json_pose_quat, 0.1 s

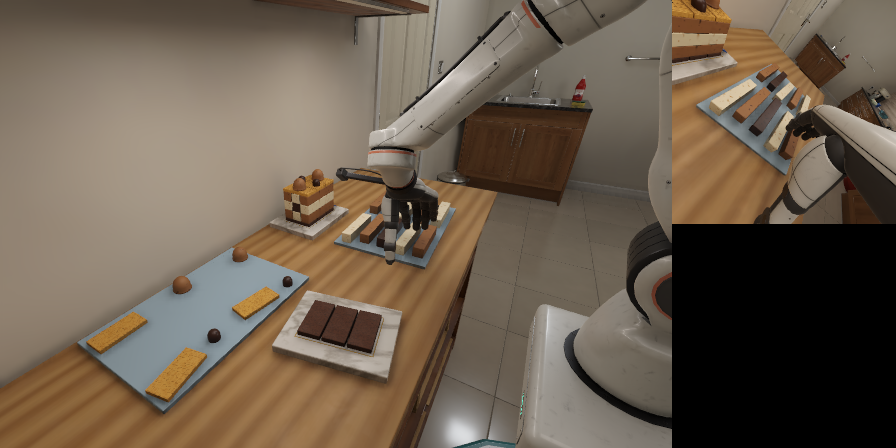R 493 -185 83, -9 0 -100, 10 -100 -1, 136, tips 21 -24 170, 30 156 173, 6 157 174, -18 158 168, -40 155 141. Base. Camera 261 506 509, 46 -75 -47, -85 -52 -1
{"arm": {"position": [0.493, -0.185, 0.083], "rotation": [0.002, -0.998, -0.048, 0.047], "gripper": 0.136, "thumb": [0.021, -0.024, 0.170], "index": [0.030, 0.156, 0.173], "middle": [0.006, 0.157, 0.174], "ring": [-0.018, 0.158, 0.168], "little": [-0.040, 0.155, 0.141]}, "base": [0.000, 0.000, 0.000]}

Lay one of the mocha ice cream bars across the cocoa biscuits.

{"arm": {"position": [0.482, -0.237, 0.081], "rotation": [-0.005, -0.999, -0.035, 0.026], "thumb": [0.021, -0.023, 0.171], "middle": [0.006, 0.158, 0.174], "little": [-0.040, 0.155, 0.140]}}
